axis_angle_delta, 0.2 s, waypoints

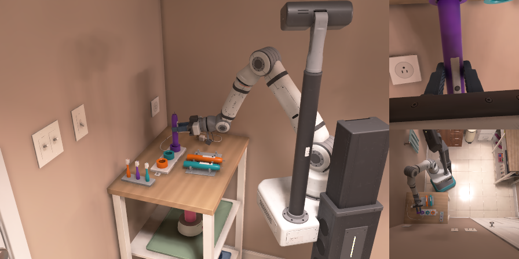R 505 491 134, 34 92 -17, -94 35 -1, 28. Base. Camera -1044 670 884, 89 -15 -44, -18 -98 -2

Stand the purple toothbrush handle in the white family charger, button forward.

position: 0.0 0.0 -0.6; gripper: 0.0
